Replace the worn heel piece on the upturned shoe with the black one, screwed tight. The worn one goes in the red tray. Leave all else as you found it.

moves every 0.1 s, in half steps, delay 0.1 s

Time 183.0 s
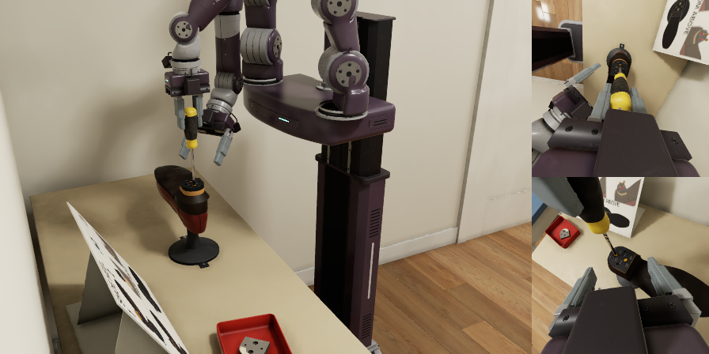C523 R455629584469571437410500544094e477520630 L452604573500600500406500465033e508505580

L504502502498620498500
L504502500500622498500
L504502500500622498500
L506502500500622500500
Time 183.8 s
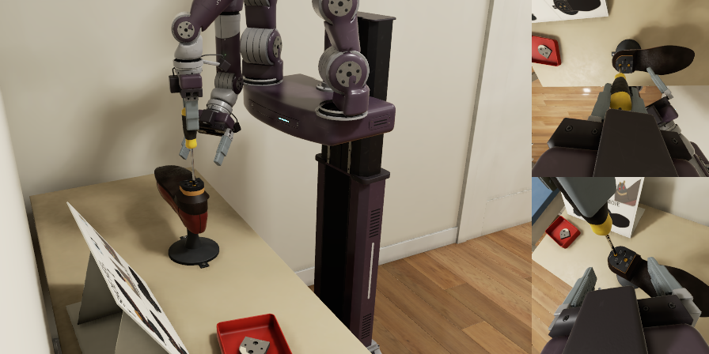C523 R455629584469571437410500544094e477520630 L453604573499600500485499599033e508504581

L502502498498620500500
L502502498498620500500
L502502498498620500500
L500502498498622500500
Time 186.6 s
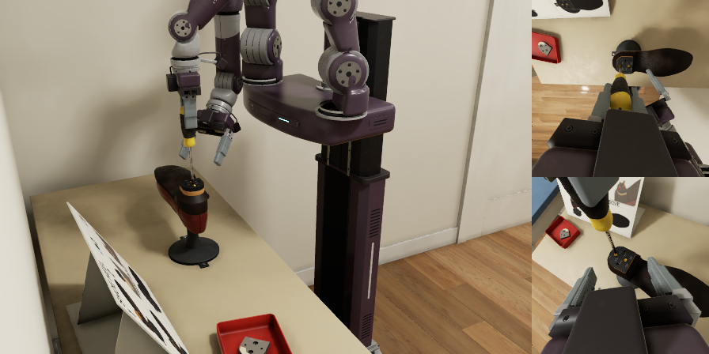C523 R455629584469571437410500544094e477520630 L452603573500600500460500592033e508504581

L502498502500380500500
L502498502500380502500
L502498500500380502500
L502498500500380500500
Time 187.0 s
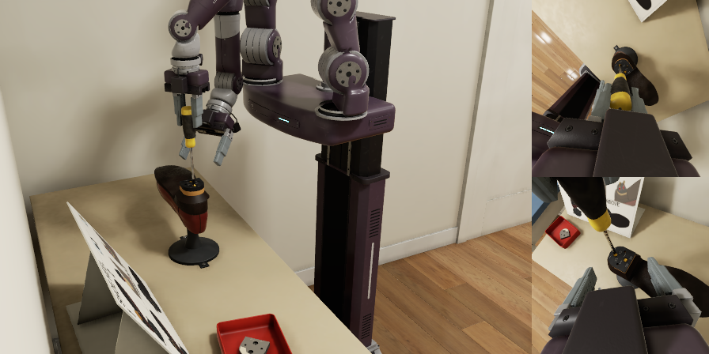C523 R455629584469571437410500544094e477520630 L452603573500600500404500526033e508504581

L502498502500382500500
L502498502500390502500
L502496502500430502500
hold
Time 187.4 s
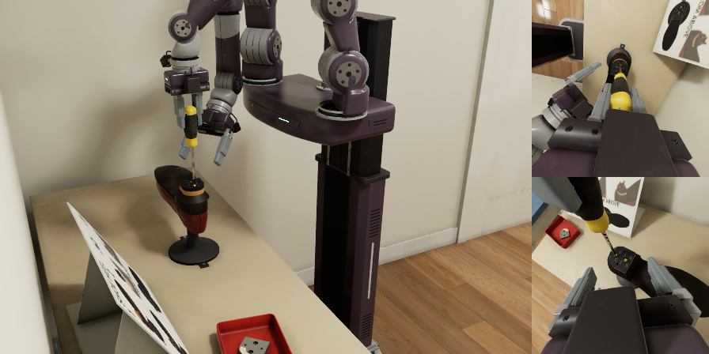C523 R455629584469571437410500544094e477520630 L452603573500600500418500443033e508504581

L502498500500496500500
hold
hold
L502506502
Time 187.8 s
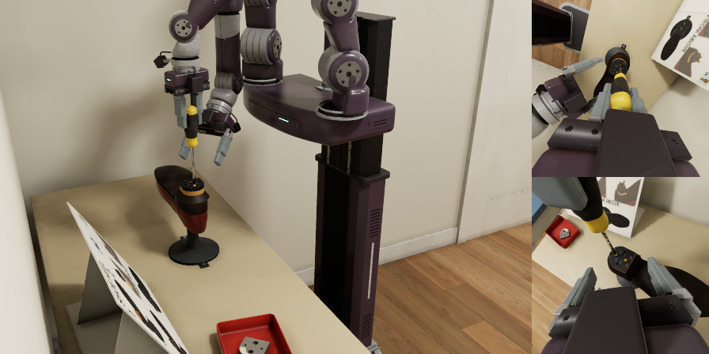C523 R455629584469571437410500544094e477520630 L452603573500600500425500434033e508504580

L502512502498508500500
L502510502498548500500
L502504502500594498500
L504504502500616498500
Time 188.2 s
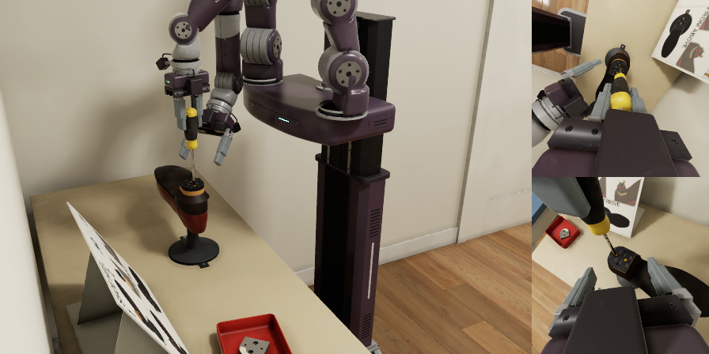C523 R455629584469571437410500544094e477520630 L452604573500600500416500446033e507505581

L504504500500620500500
L506504500500620498500
L504504500500622498500
L504504500500622498500
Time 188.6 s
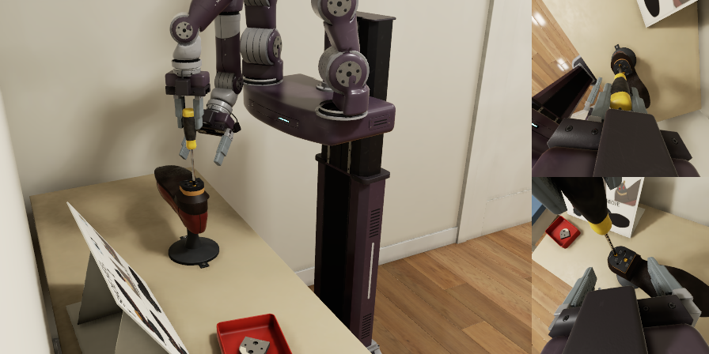C523 R455629584469571437410500544094e477520630 L452604573500600500404500529033e508505581

L506504498500620498500
L506504498498620500500
L506504498498622500500
L504504498498622498500
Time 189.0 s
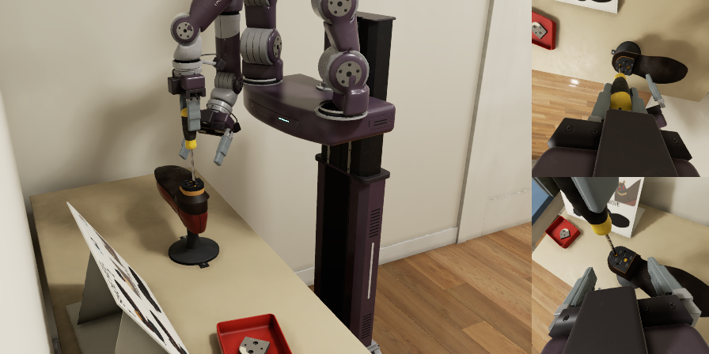C523 R455629584469571437410500544094e477520630 L453604573500600501463499593032e508504580

L502504498498620498500
L502504498498622500500
L502504496498620500500
L502504496498620500500
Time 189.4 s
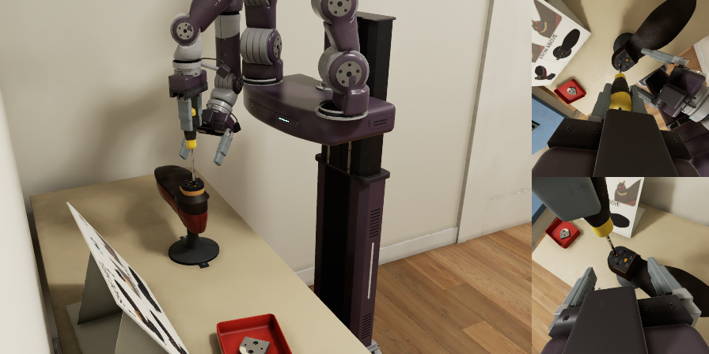C523 R455629584469571437410500544094e477520630 L453604573500600501549499587032e508505580

L500504498498620500500
L500504498498620500500
L500504498498622500500
L500504498498622500500
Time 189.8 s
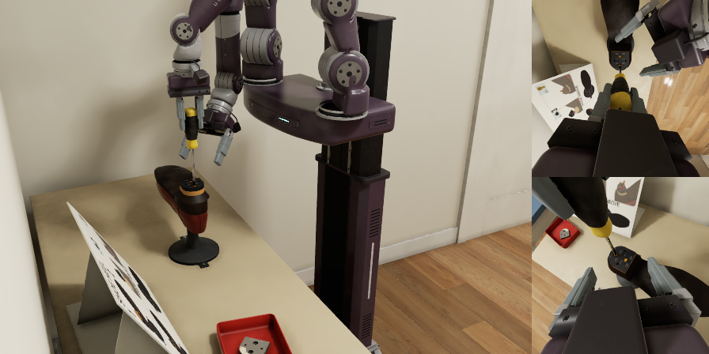C523 R455629584469571437410500544094e477520630 L453604572501600500599499517032e508505580

L498504498500620500500
L498504500500620500500
L500502500500614502500
L500496500500572502500
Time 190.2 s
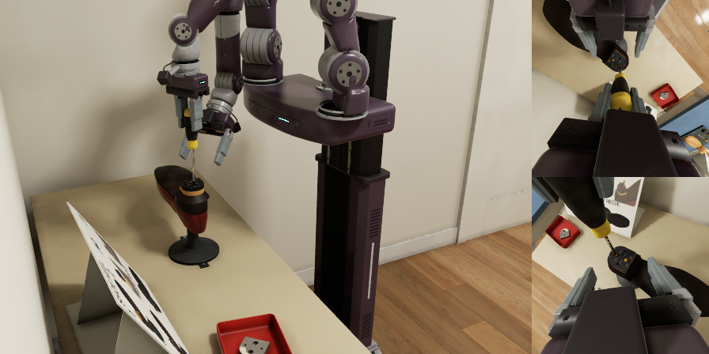C523 R455629584469571437410500544094e477520630 L452604572501600500575500433032e507505580

L502490502500518502500
L504488506500458500500
L506494508500412500500
L504498506500392500500
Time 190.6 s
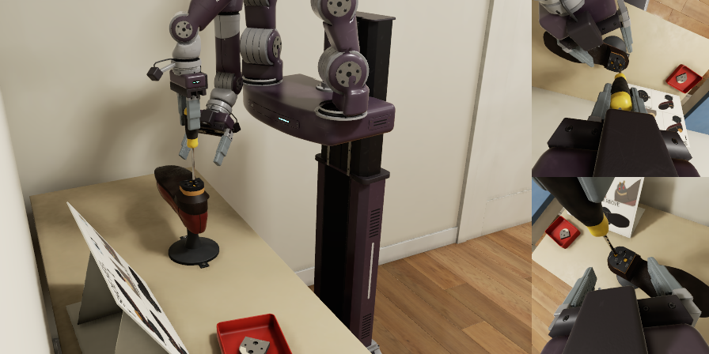C523 R455629584469571437410500544094e477520630 L452603572500600500562500422032e508504580

L502498504498390500500
L502498502498390500500
L502498502500388500500
L502498500500388502500
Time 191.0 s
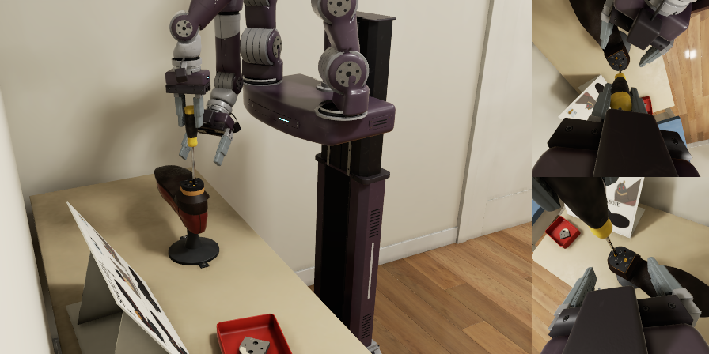C523 R455629584469571437410500544094e477520630 L453603573500600500600500491032e508504581

L502498500500388502500
L502498502500388500500
L502498502500388500500
L502498502500388500500
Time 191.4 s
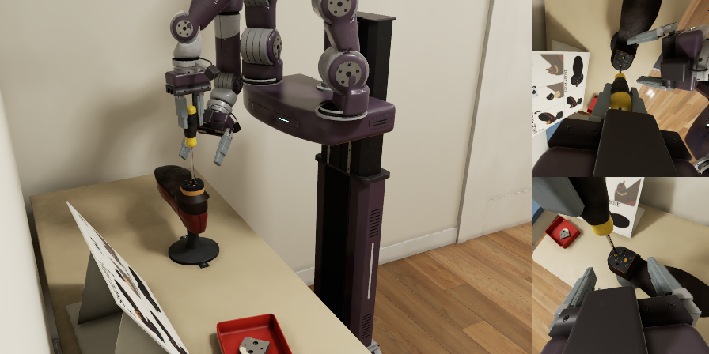C523 R455629584469571437410500544094e477520630 L453603573500600500574500567032e508504581

L502498500500388502500
L502498500500388502500
L502498502500388500500
L502498502502390500500
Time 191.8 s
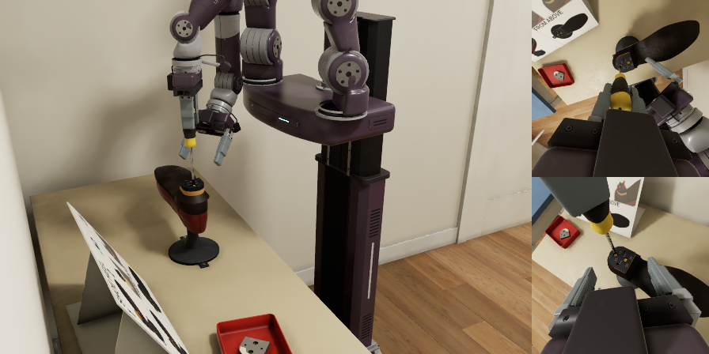C523 R455629584469571437410500544094e477520630 L453603573500600500499500600032e508504581

L502498500500396502500
L502498500500434502500
L502498502500476500500
hold
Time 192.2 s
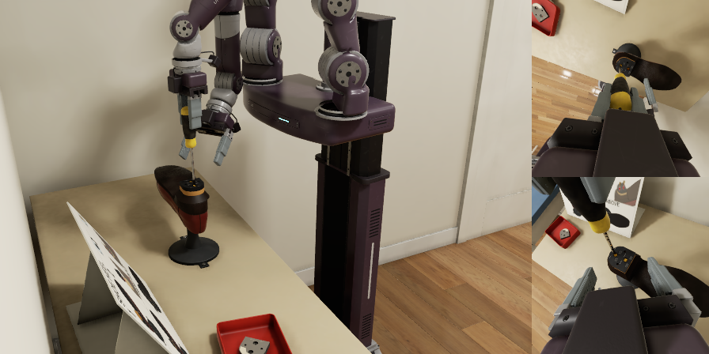C523 R455629584469571437410500544094e477520630 L453603573500600500436500577032e508504581

hold
L502506502500500502500
L502512502500506502500
L504508502500540500500
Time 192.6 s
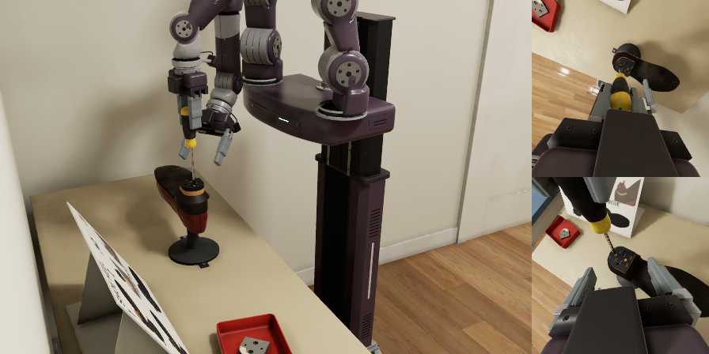C523 R455629584469571437410500544094e477520630 L453604573500600500434500575032e508504581

L504504500498578500500
L504504500500598498500
L502504498500600498500
L504504498498602500500
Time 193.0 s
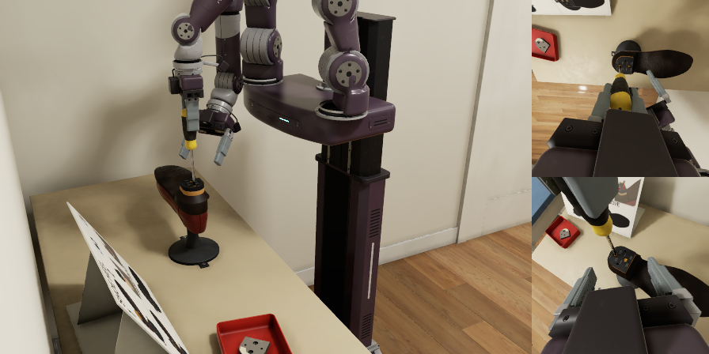C523 R455629584469571437410500544094e477520630 L453604573500600500476500597032e508505581

L504502498498602500500
L502502498498600500500
L502502498498600500500
L502502498498600500500
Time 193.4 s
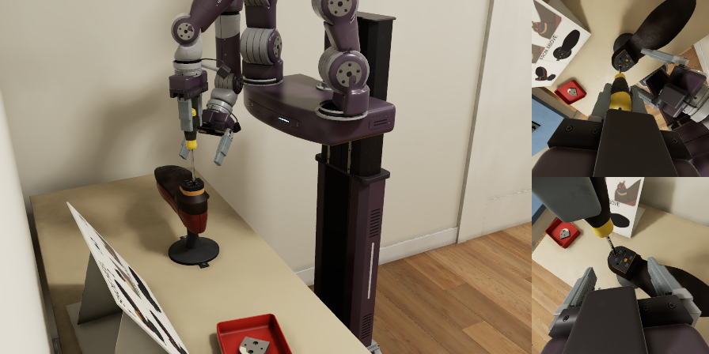C523 R455629584469571437410500544094e477520630 L453604573500600501548500588032e508505580

L500502498498602500500
L500504498498602500500
L500504498498598500500
L500504498498564502500
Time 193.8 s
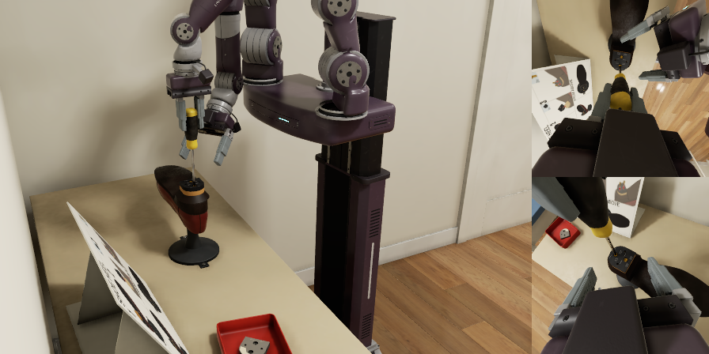C523 R455629584469571437410500544094e477520630 L453604572500600501591499542032e508505580

L500504500498528502500
hold
hold
R493484484488500505474 L502494500500506500500
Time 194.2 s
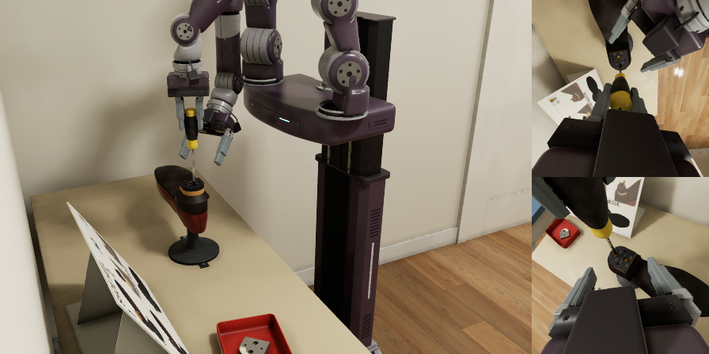C523 R455629584469571437410500544094e477520630 L453604572500600500600500508033e508505580

R484468463473500513500 L500484500500502500500
R478456453461500520500 L492466502500480500500
R479444451451500525500 L484450507498456502500
R484432461445500527500 L489462509498444500500
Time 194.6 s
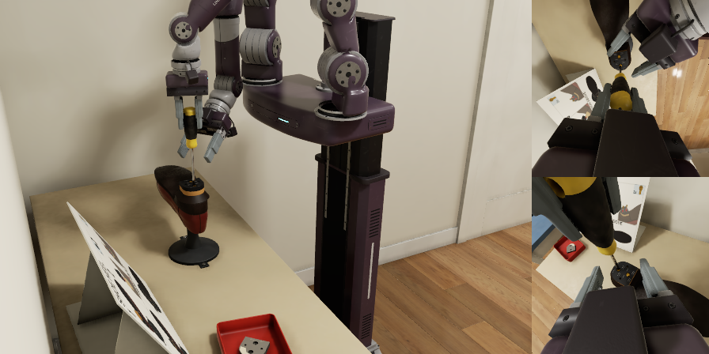C523 R452625578465560428410500544068e477523629 L453604572501600501600499510033e508504580

R489428473443500527500 L494480506500444498500
R498434494453500524500 L496492502502464500500
R506444508465500518500 L500498500500488500500
R506462504477498511500
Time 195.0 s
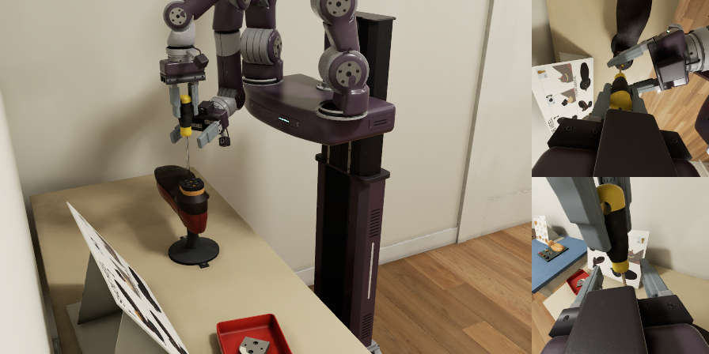C523 R449609572457518412410500544068e476531627 L450597573500600500588500548033e509503581

R502482498486498505500 L504498502500500500500
R498494496
R498498498498500502460
R500498500500500502460
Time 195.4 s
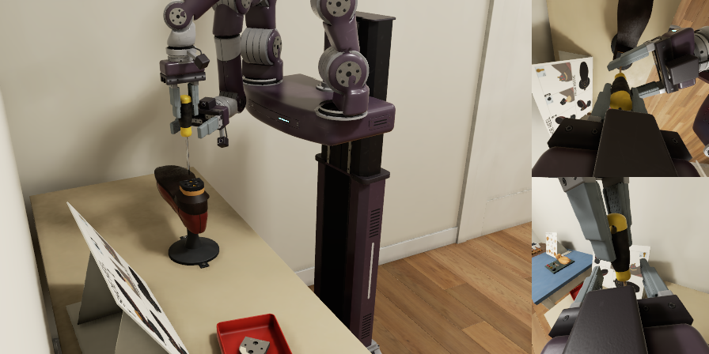C523 R449604572457506410410500543068e476533627 L450597573501600500588500548033e509503581

R502498500500500500460
R504498500500500500471
hold
hold
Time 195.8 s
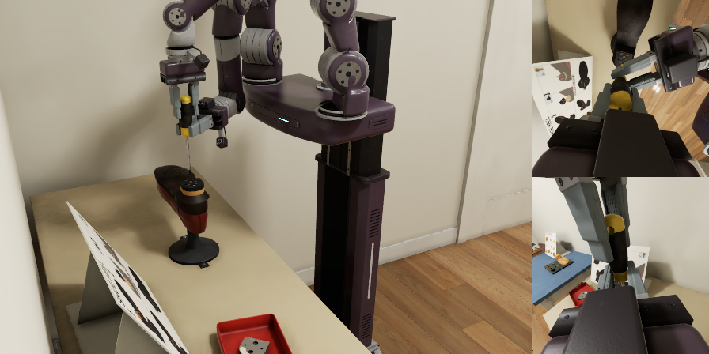C523 R448605571456506410410500544026e476533627 L450597573501600500588499548033e508503581

L498498502500500502533
hold
hold
hold
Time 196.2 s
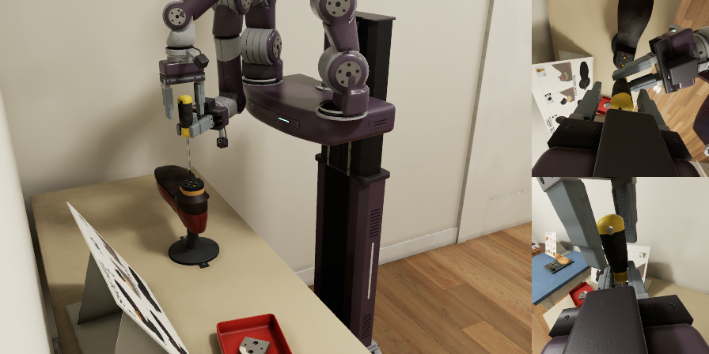C523 R449605571457506410410500543026e476533627 L450597573501600500588499548066e508503581

L504498502500472500500
L504498502500426500500
L512498495500420502500
L529498479500456502500
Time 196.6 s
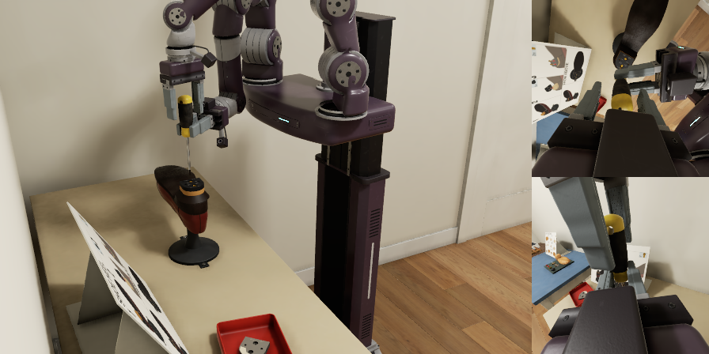C523 R449605571457506410410500543026e476533627 L450597573501600500567500574066e508503581

R494488504500502500500 L550496467
R480470507500508500500 L568492455
R451482515506514502500 L566490455
R419522524516522505500 L552490467
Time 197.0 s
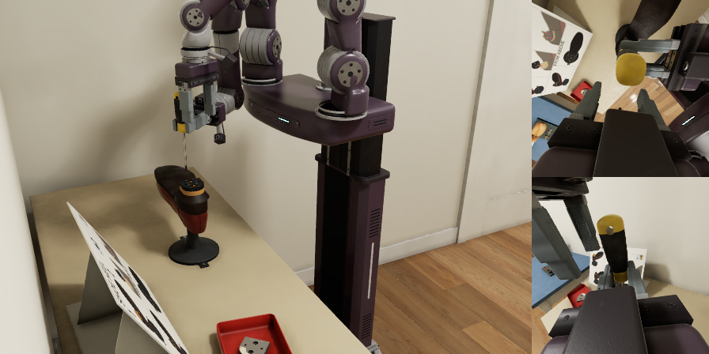C523 R445601572454506412411500546026e476531629 L461596565499600500558500581066e516500579

R400560531534524506500 L529492481
R398582533558518507500
R408592535578508506500
R418596540590500503500 L502498502
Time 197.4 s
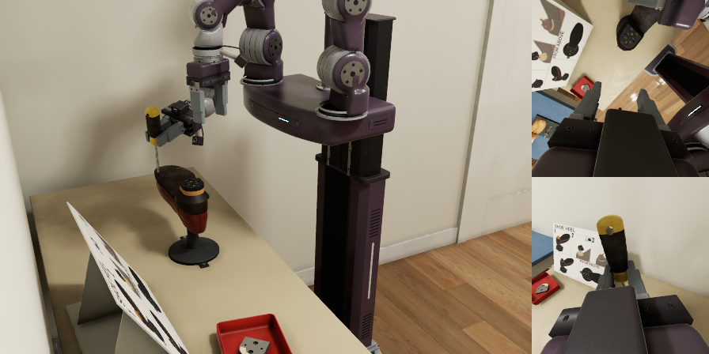C523 R427612577442524422418483555026e467531630 L466595561500600500558500581066e522499578

R428592542592490497500
R436588545591480489500
R439588549583478476500
R441590553572484462500
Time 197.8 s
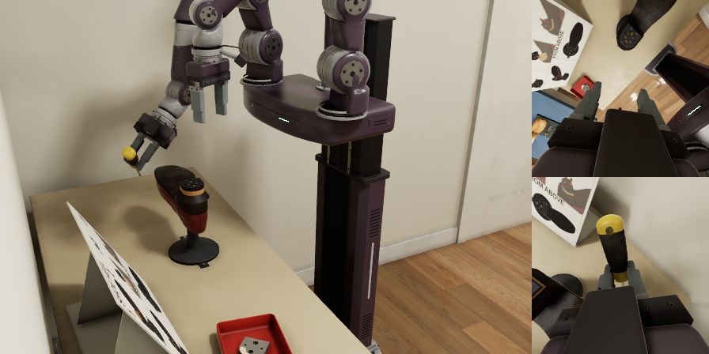C523 R408635586450573452413455522026e457528631 L466595561500600500558500581066e522499578

R450574545554492461500e425532476 Le500502500
R470542531531498476500
R483522521517500487500
R487514517511500491500
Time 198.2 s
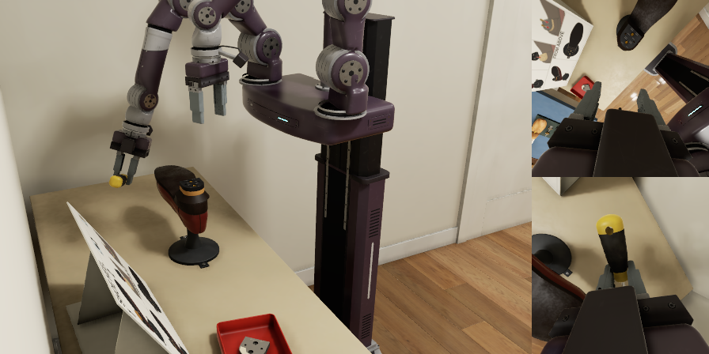C523 R399649594472594479404472505026e444534627 L466595561500600500558500581066e522499579

R493516514507498490500
R493518512507498490500
R491518512509500490500
R489516513509500490500
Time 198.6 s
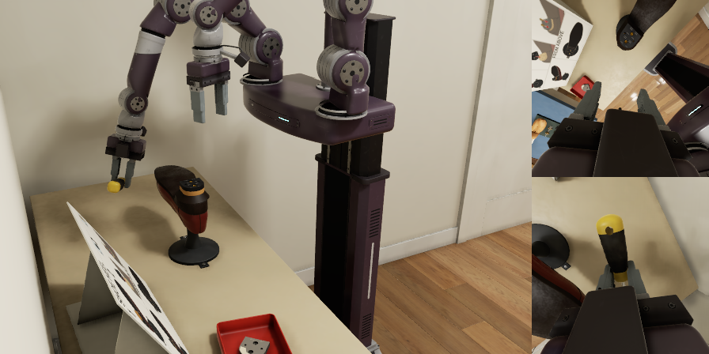C523 R397652597479597484402479503026e439537627 L466595562500600500558500581066e522499579

R489516513509500490500 L502498500
R491516514509500490500
R483528521511492487500
R464556540517476479500
